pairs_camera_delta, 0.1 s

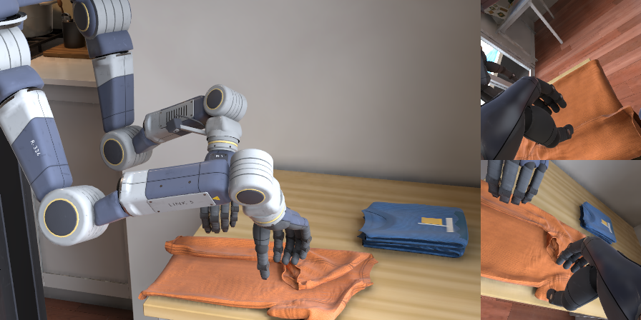R 57 180 1235, 0 93 37, 47 -32 82, 44, tips 15 17 124, 21 76 126, 4 76 125, -13 77 121, -27 79 110. L -54 121 1398, 2 93 36, 11 -36 93, 30, tips 15 -24 124, 21 -69 125, 4 -69 125, -13 -70 121, -28 -72 109. Base. Camera 707, -1 -93 -36

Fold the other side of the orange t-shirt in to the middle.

R: position x=+11 y=-1 z=-10 rotation rx=+0.0 ry=-0.7 rz=-0.4 thumb thumb_x=+0 thumb_y=+0 thumb_z=+0 index index_x=+0 index_y=+0 index_z=+0 middle middle_x=+0 middle_y=+0 middle_z=+0 ring ring_x=+0 ring_y=+0 ring_z=+0 little little_x=+0 little_y=+0 little_z=+0 | L: position x=-27 y=+7 z=-18 rotation rx=+0.0 ry=-1.4 rz=-0.5 thumb thumb_x=+0 thumb_y=+0 thumb_z=+0 index index_x=+0 index_y=+0 index_z=+0 middle middle_x=+0 middle_y=+0 middle_z=+0 ring ring_x=+0 ring_y=+0 ring_z=+0 little little_x=+0 little_y=+0 little_z=+0 | base forward=+0 left=+0 turn_left=+0.0
